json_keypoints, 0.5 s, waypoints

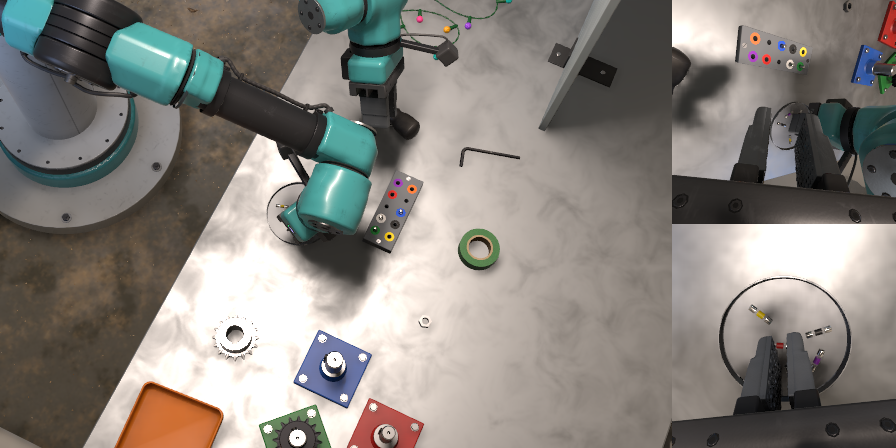R 765 -72 18, -32 7 -94, 22 97 0, 10. L 788 78 157, 44 -39 -81, 18 -85 50, 24. Camera 1059 -487 1371, -17 30 -94, 80 59 4
{"right": {"points": [803.0, -80.8, 131.8, 761.4, -86.3, 18.4, 768.0, -57.5, 18.5]}, "left": {"points": [735.7, 124.6, 254.6, 791.9, 59.4, 168.1, 784.1, 96.5, 146.2]}}

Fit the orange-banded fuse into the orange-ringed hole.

{"right": {"points": [803.2, -81.0, 131.7, 762.6, -81.8, 18.4, 767.0, -62.3, 18.4]}, "left": {"points": [736.2, 124.4, 255.0, 792.4, 59.3, 168.6, 784.6, 96.4, 146.6]}}
